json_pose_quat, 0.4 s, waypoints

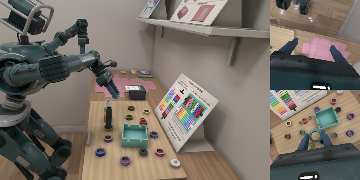R 489 -191 206, 56 -17 -81, -28 -96 0, 42. L 288 331 294, 0 0 -100, 0 100 0, 110. Base. Camera 414 -1104 581, 17 92 -36, 99 -16 7
{"right": {"position": [0.489, -0.191, 0.206], "rotation": [0.045, 0.943, -0.135, 0.302], "gripper": 0.042}, "left": {"position": [0.288, 0.331, 0.294], "rotation": [0.001, 0.000, 1.000, 0.001], "gripper": 0.110}, "base": [0.000, 0.000, 0.000]}

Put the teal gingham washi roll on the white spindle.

{"right": {"position": [0.457, -0.120, 0.171], "rotation": [0.040, 0.944, -0.121, 0.303], "gripper": 0.033}, "left": {"position": [0.288, 0.331, 0.293]}}
